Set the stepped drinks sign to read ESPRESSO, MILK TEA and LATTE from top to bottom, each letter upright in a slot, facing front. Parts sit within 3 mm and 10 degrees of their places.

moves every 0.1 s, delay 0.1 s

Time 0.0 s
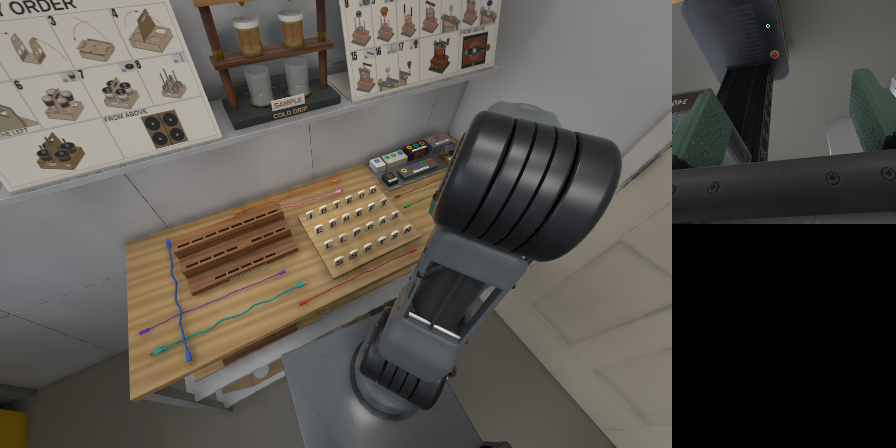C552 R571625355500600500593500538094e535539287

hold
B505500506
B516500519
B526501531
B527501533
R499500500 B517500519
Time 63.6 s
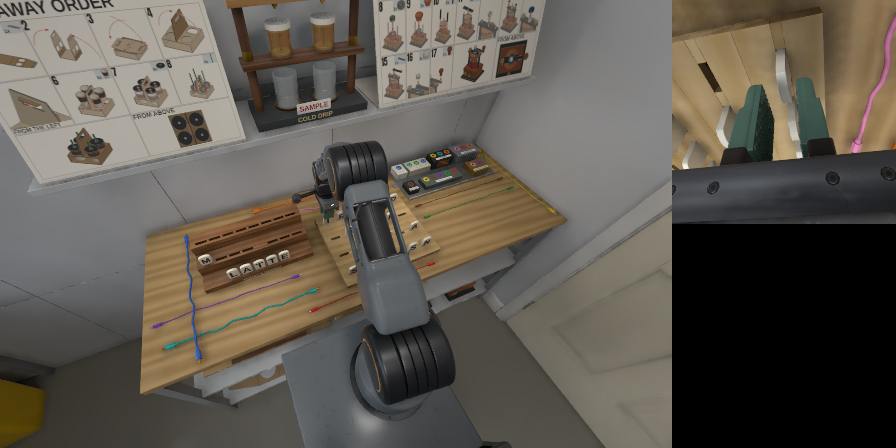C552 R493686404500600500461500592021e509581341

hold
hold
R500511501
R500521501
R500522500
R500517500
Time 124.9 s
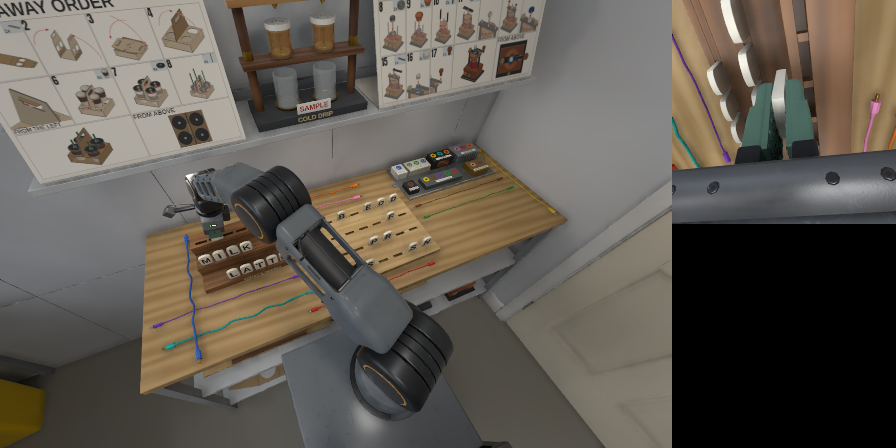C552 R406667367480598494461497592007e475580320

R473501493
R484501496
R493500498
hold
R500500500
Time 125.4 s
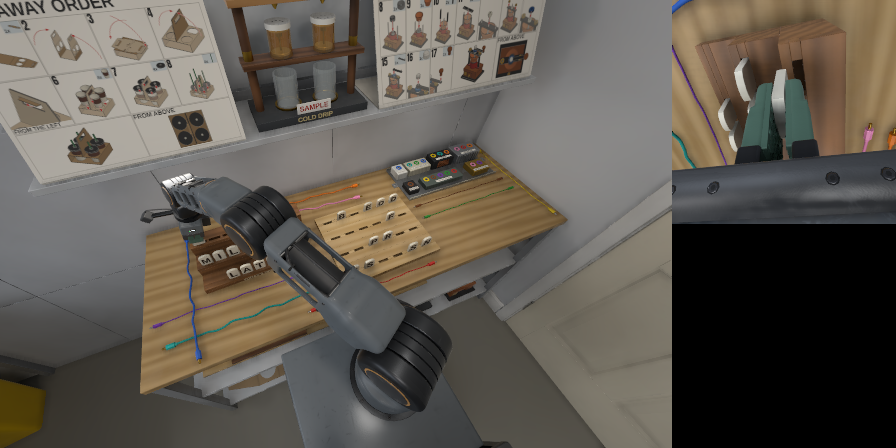C552 R395667364480598495461497592007e469590318

hold
R500500501
R498502505
R497504508
R497505508
R499504505501500500500
R500506503
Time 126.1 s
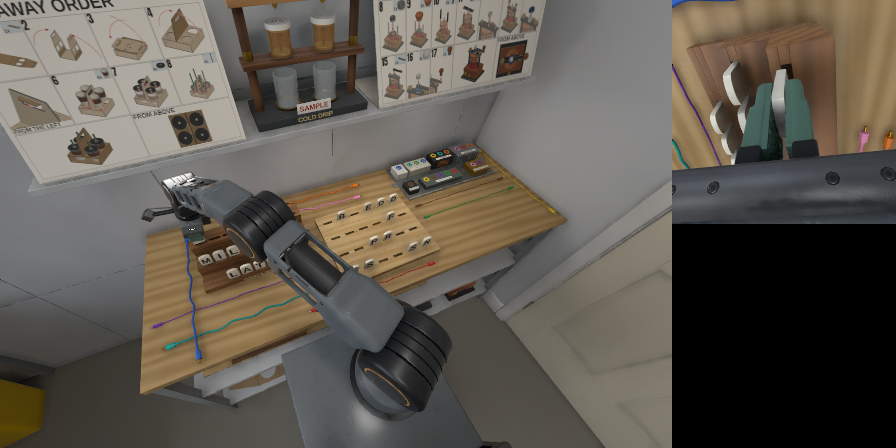C552 R394669367480598494461497592007e468594320

R500509501
R500510500
R500510500
hold
R500501500
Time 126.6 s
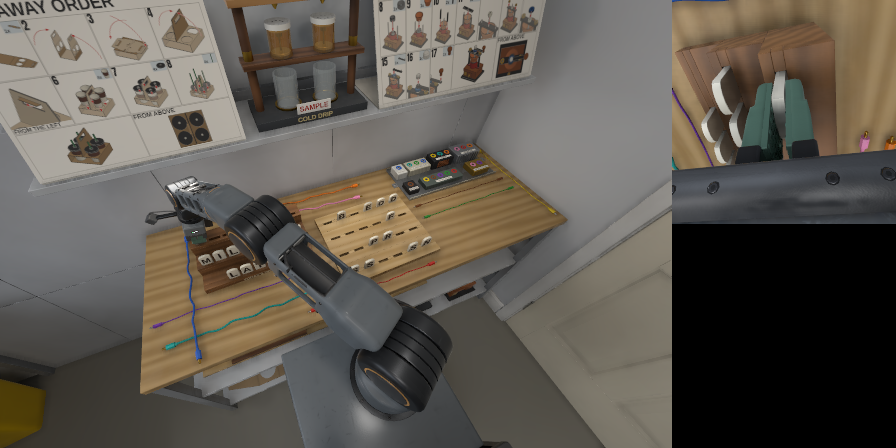C552 R394674367480598495461496592007e467598320

hold
hold
R500500500500500500514
hold
hold
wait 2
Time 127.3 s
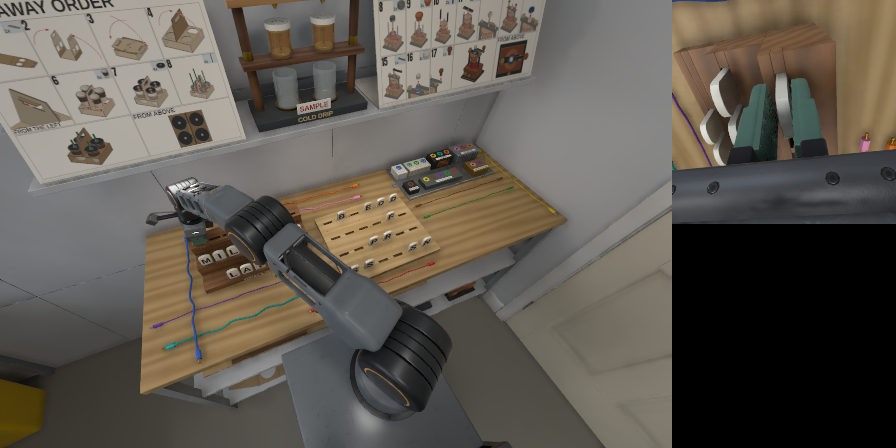C552 R394674367480598495461496592019e467597320

hold
hold
hold
hold
hold
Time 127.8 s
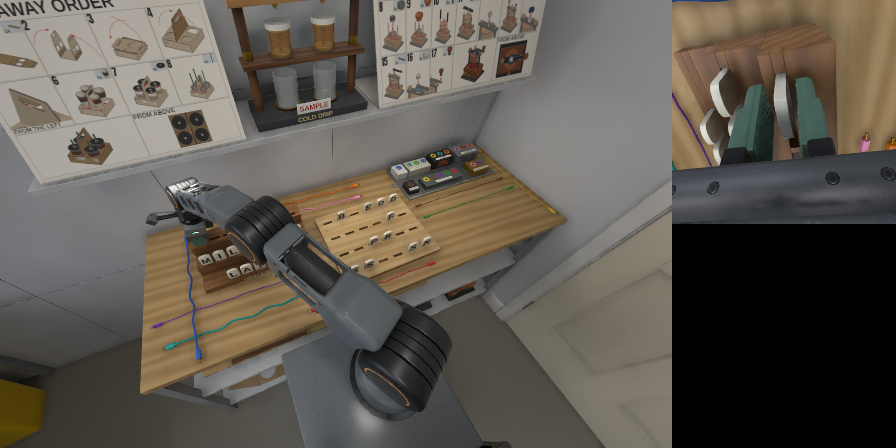C552 R394674367480598495461496592021e467597320

hold
hold
R500496500501500501500
R500491500503500502500
R501484500506500502500
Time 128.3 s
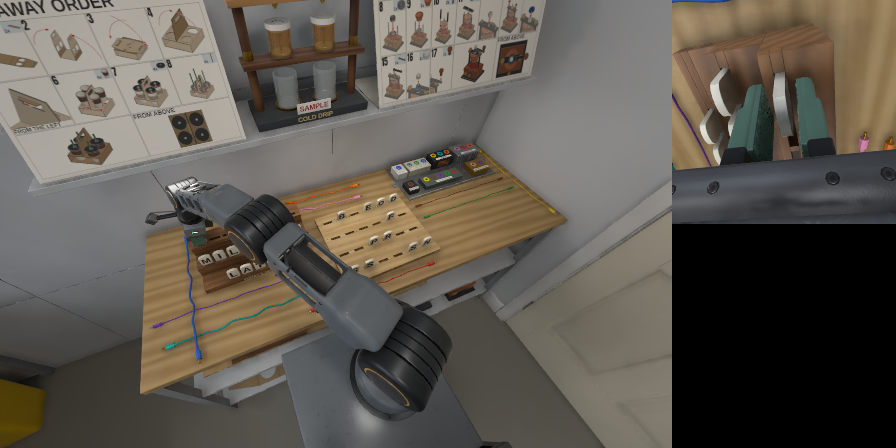C552 R394672367479598497461495592021e468596320

R503477500508500503500
R511476498507500502500
R521480497505500501500
R533489497501500499500
R544497495497500496500
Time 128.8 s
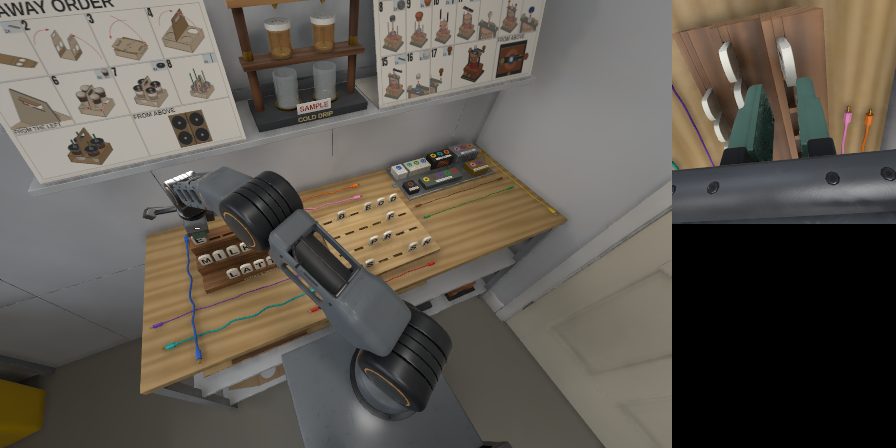C552 R401662366475597508461483591021e472579316

R550502494494500494500
R553504494493501494500
R554506494494501494500
R554507494496500495500
R553508494498500496500
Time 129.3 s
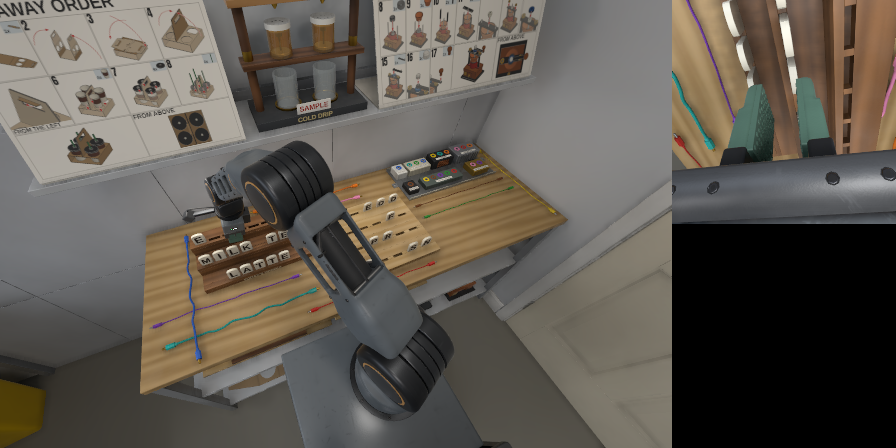C552 R429664363485599499461495592021e484566315

R554509493499500497500
R554509494500500497500
R553510494500500496500
R552512494500500496500
R553513494501500497500
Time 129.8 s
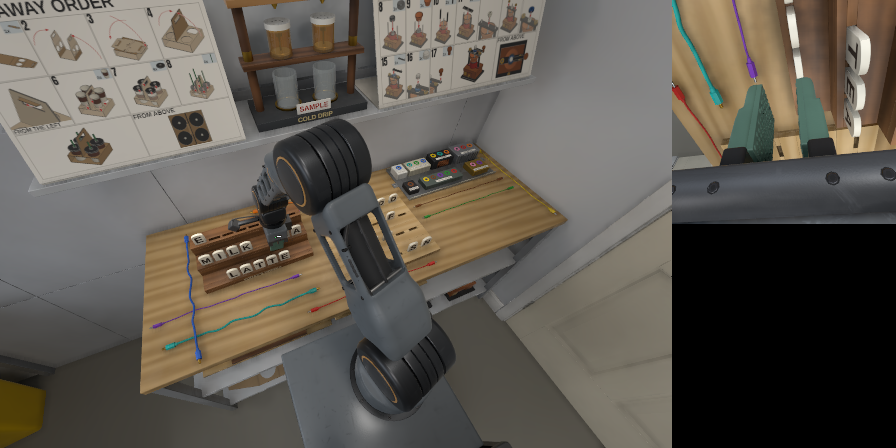C552 R458669359490599498461498592021e496557315

R553514494501500497500
R552515494500500497500
R552515494501500497500
R552516494501500497500
R551517494501500497500
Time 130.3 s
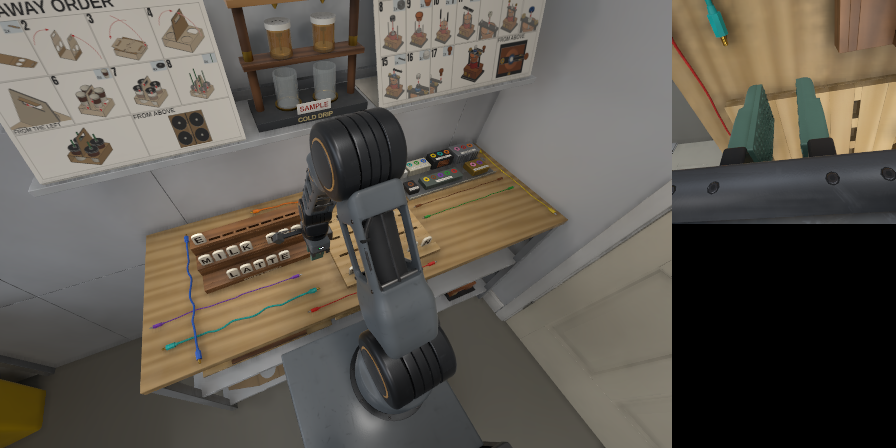C552 R488677356495600499461499592021e507554317

R550517495500500497500
R545516495500500497500
R539514495501500497500
R528510497
R517506499
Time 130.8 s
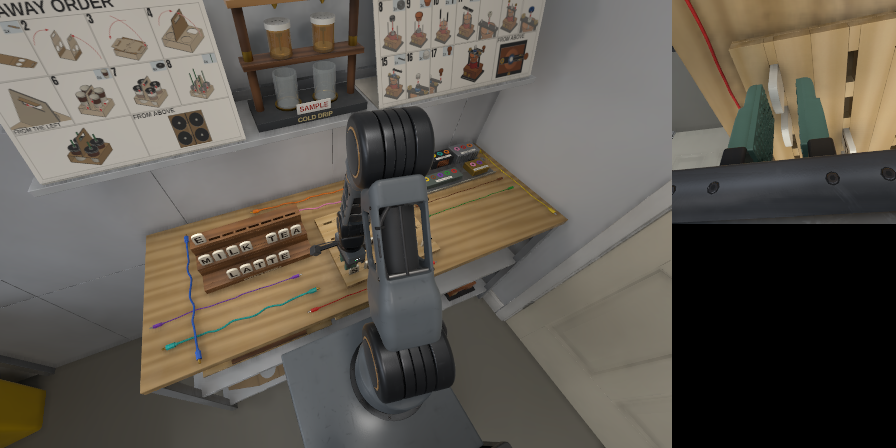C552 R512685352499600500461499592021e517556322

R507503500
R502501500
hold
hold
R501511500
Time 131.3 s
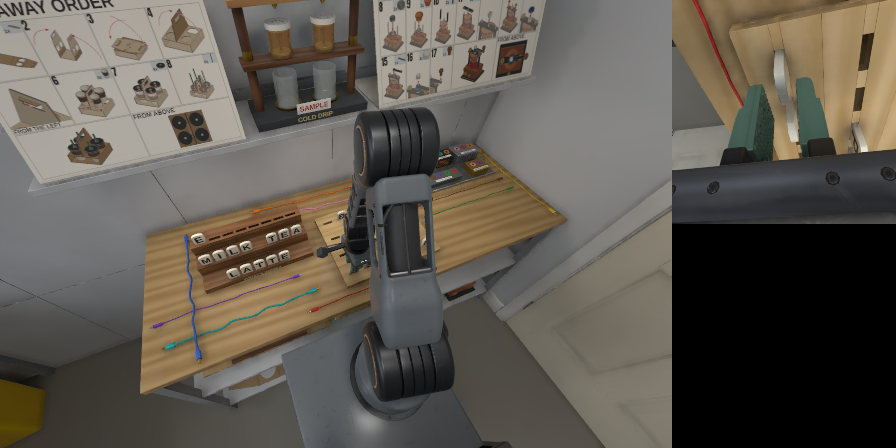C552 R515686352499600500461500592021e520556324

R501522499
R501523500
R500516501
R500508500
hold
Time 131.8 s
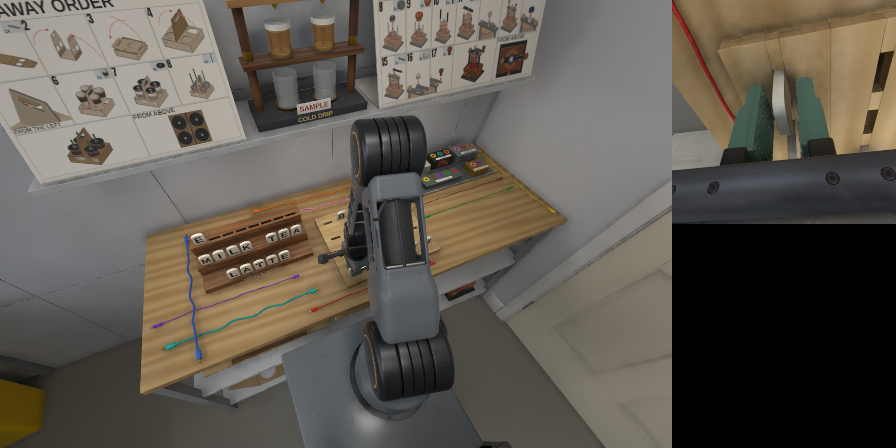C552 R515695352500600500461500592021e519563331

R500500500
hold
R500500500500500499479
hold
hold
hold
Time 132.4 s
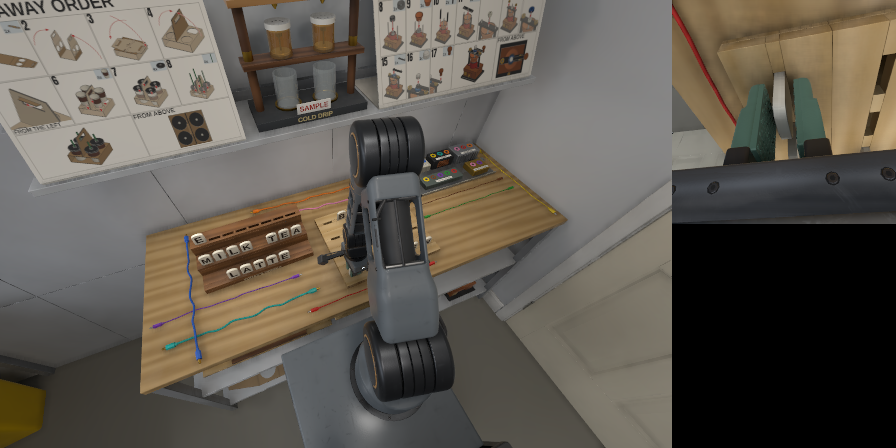C552 R515695352500600500461500592009e518564331

hold
hold
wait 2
R500496500
R500491500
R499483500
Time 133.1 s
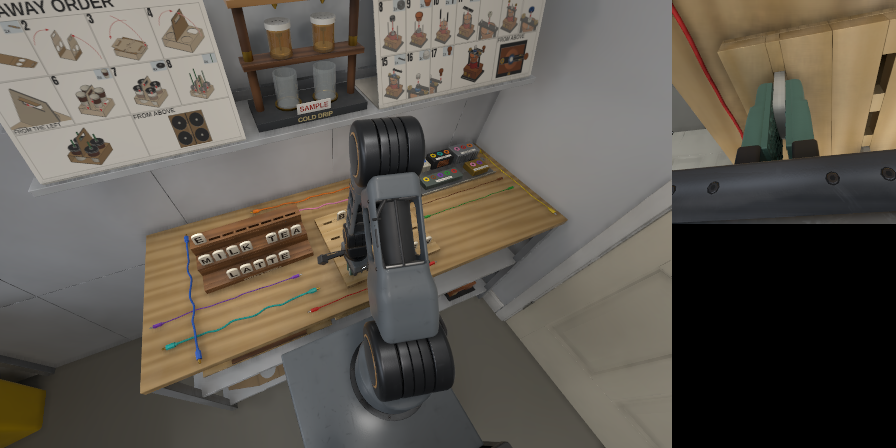C552 R515694352500600500461500592007e519562329

R496477500
R487474502
R476475503
R464478505500500501500
R456481507
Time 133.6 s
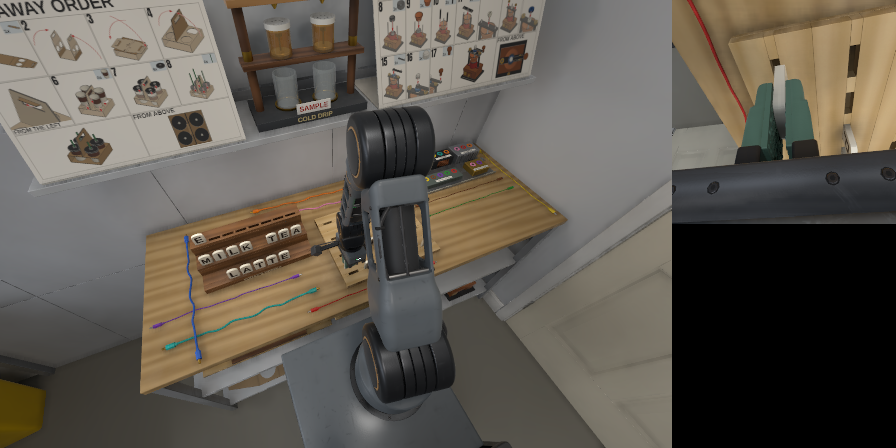C552 R509683353501600501461500592007e516555321

R451484507
R448485507
R448486507
R448488508
R448489508501500501500
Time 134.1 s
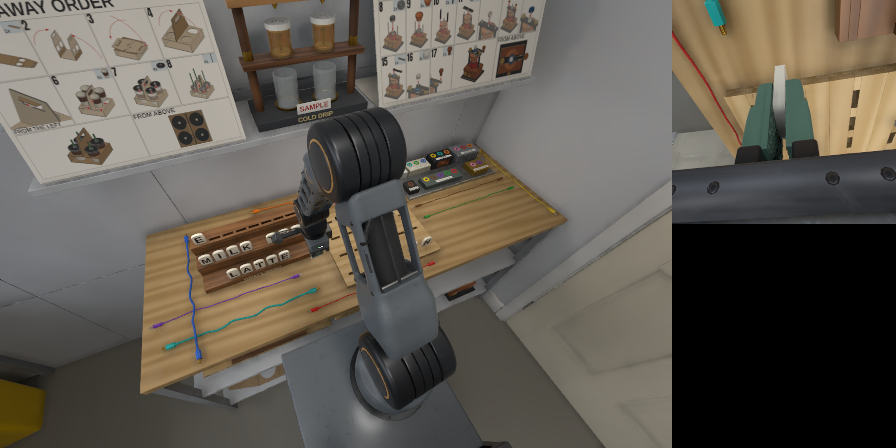C552 R483673357500600501461499592007e505553315

R448490507
R448490507
R447492508
R447494508
R448495508501500501500
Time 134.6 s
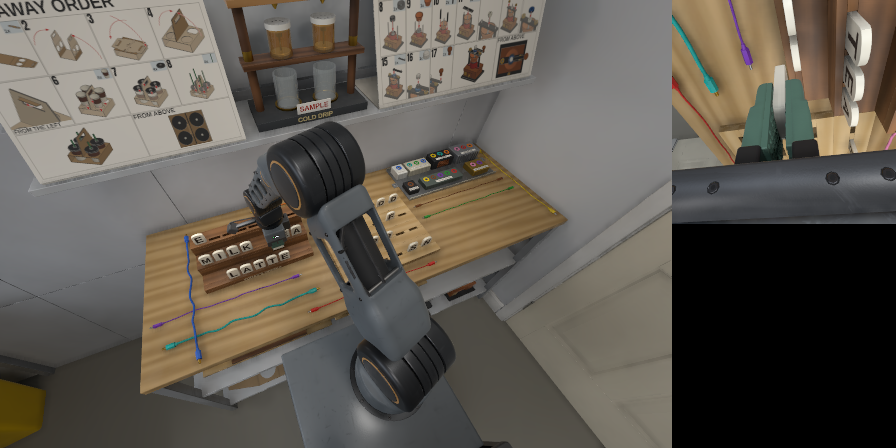C552 R451668362500600502461498592007e490561315

R447496508
R447498507
R448500507
R448501508
R453501507501500501500
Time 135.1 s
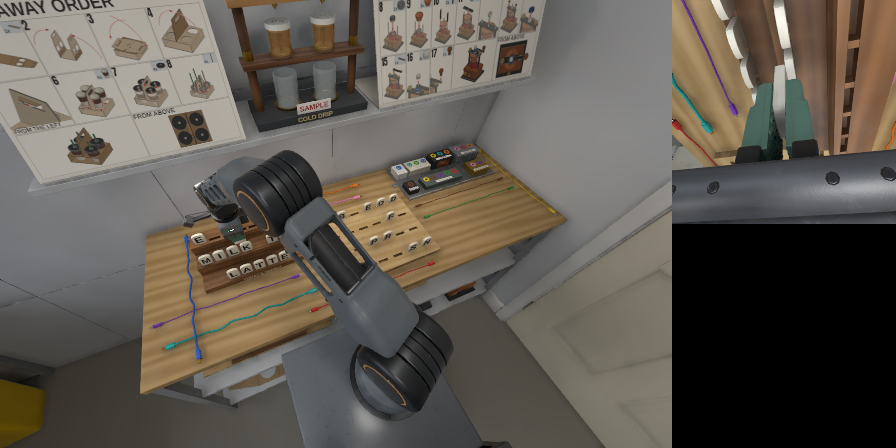C552 R424666365500600502461498592007e479572316

R459502506
R471501505
R483501503
R493500502
hold
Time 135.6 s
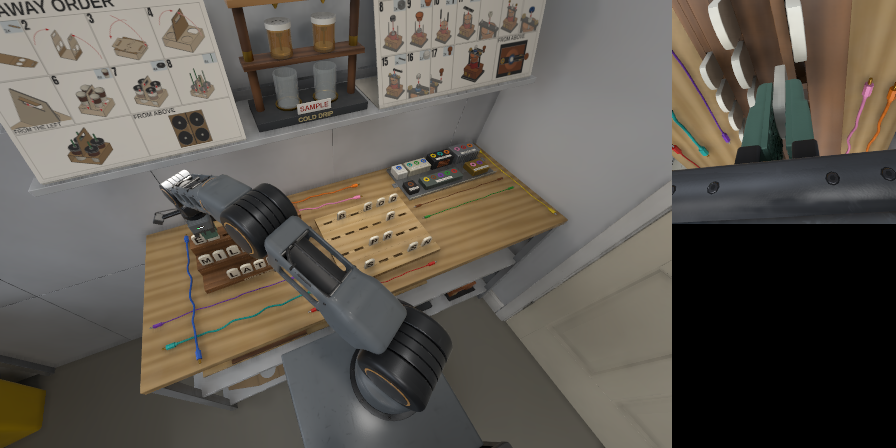C552 R405667368499600503461497592007e469589318

hold
hold
R499502504
R498504508
R498506508
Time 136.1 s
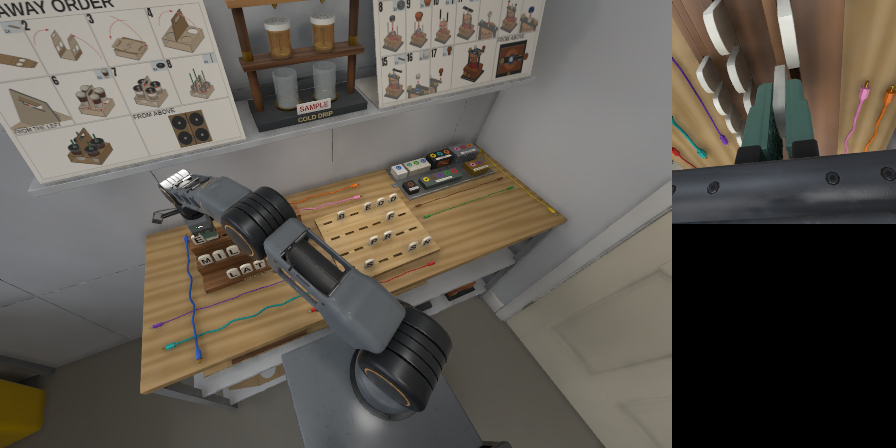C552 R404668369499600503461497592007e469590319

R499505505
R500507502
R500509501
R500510501
R500508501
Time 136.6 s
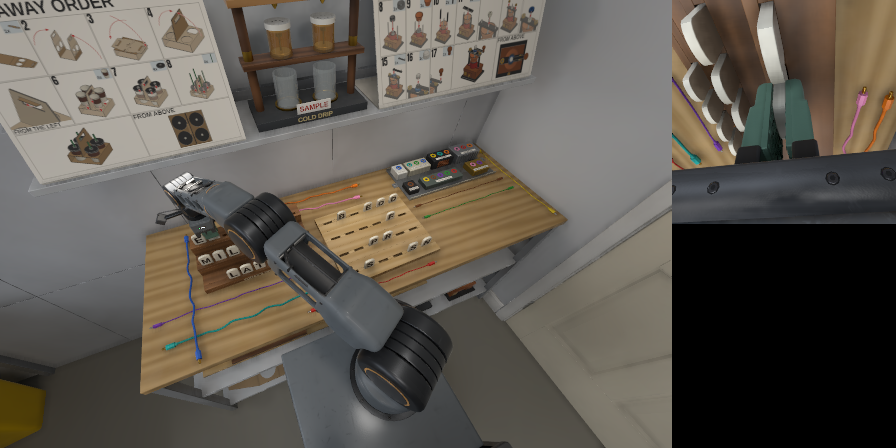C552 R404672371499600503461497592007e468595320

R500505500
hold
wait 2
R500500500500500500514
hold
hold
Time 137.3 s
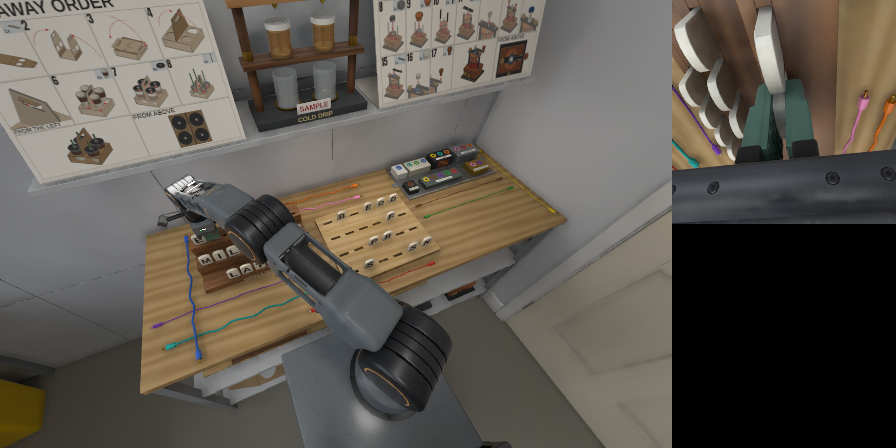C552 R404673371499600503461496592007e468597320

hold
hold
hold
hold
hold
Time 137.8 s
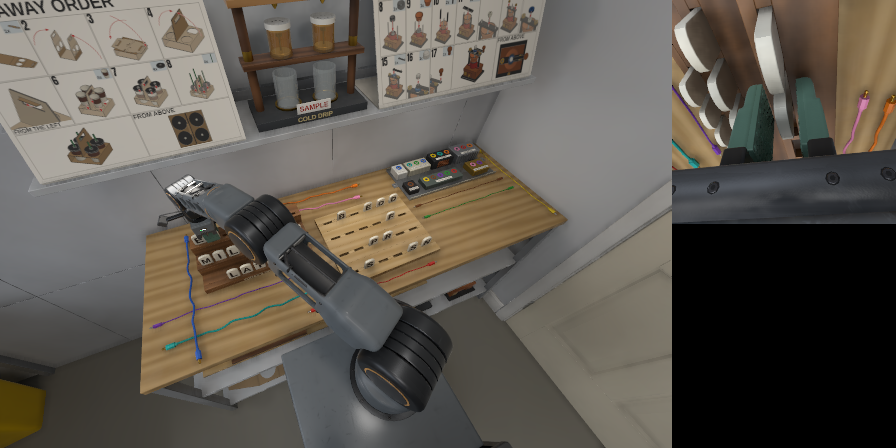C552 R404674371499600503461496592021e468597320

hold
hold
hold
hold
R500497500502500501500
